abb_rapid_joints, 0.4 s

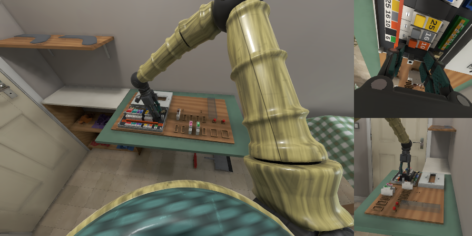R joints 126 6 40 97 -52 -65 -9, 710 -4 100, -8 -26 -96, 94 -35 2, 44. Torso joints 598. Base. Head -12 46. Camera 125 -18 628, 68 -14 -72, -21 -98 0
MoveAbsJ [126.4,5.9,39.9,97.0,-51.9,-65.4,-9.3], vmax, fine, tool0;
g_MoveTo 44.2;
Set_torso [598.3];
Set_base [0.0,0.0,0.0];
Set_head [-12.0,46.0];

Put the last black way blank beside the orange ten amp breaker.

MoveAbsJ [125.7,5.9,40.2,96.9,-52.4,-66.0,-9.0], vmax, fine, tool0;
g_MoveTo 33.8;
Set_torso [597.0];
Set_base [0.1,0.0,0.0];
